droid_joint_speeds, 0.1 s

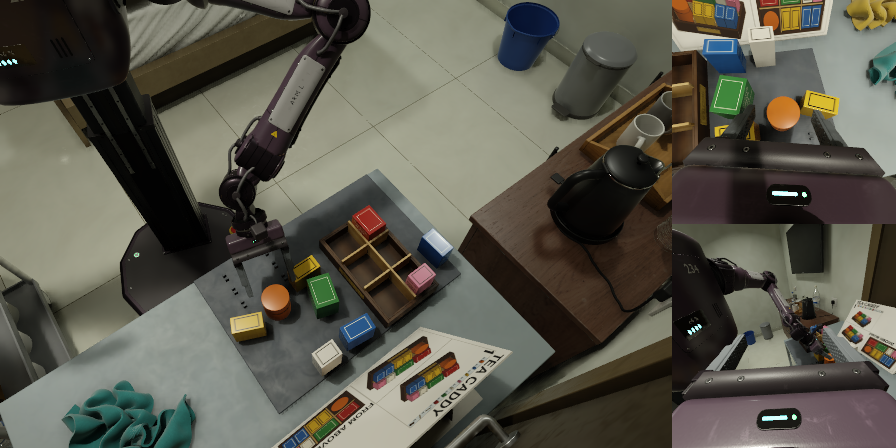R joints 37 97 -55 136 -3 52 -104, 321 -99 476, -8 99 -7, 99 7 -11, 110. L joints 63 67 -115 115 2 -50 -78, 464 269 121, 65 7 -75, 10 -100 -1, 82. Torso joints 896. Base. Camera 845 272 1015, -46 16 -87, 29 96 2

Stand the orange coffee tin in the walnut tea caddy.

[0.00, -0.01, 0.00, -0.02, -0.01, 0.01, 0.00, 0.00, 0.00, -0.01, 0.01, -0.01, -0.02, 0.00, 0.02, 0.26, 0.000, 0.000, 0.000, 0.00]
